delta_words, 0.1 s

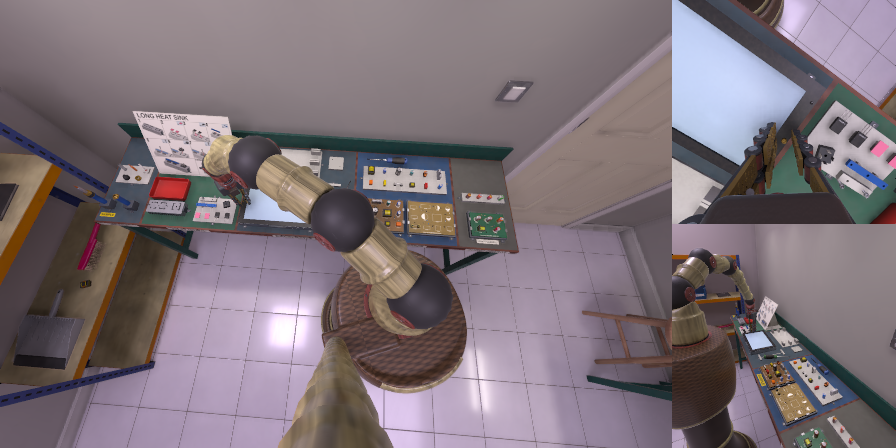R -404 1013 498, 0 100 0, -84 0 -54, 23. Base. Camera 1053, 1 93 36, 100 -1 0

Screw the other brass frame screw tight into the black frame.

R down 1 ccw 3 B500500500
